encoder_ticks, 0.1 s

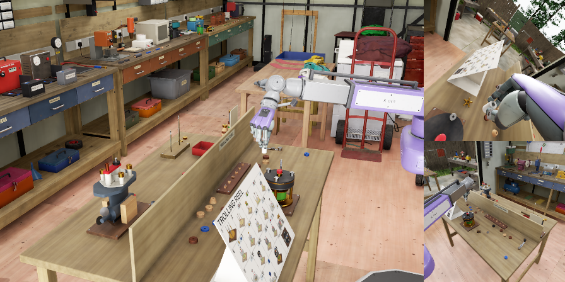R joints -21 97 152 32 -78 -60, 640 341 277, 0 0 -100, 17 99 0, 8, tips 15 35 121, 24 59 122, 6 59 122, -8 28 65, -17 31 57. Torso joints 701. Base. Camera 276 1908 907, 32 -88 -36, -94 -34 0
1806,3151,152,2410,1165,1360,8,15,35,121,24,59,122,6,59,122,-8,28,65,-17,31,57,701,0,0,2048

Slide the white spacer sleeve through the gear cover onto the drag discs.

1806,3151,153,2410,1165,1361,0,17,49,116,22,50,119,6,51,119,-8,29,63,-16,31,58,701,-14,-16,2049
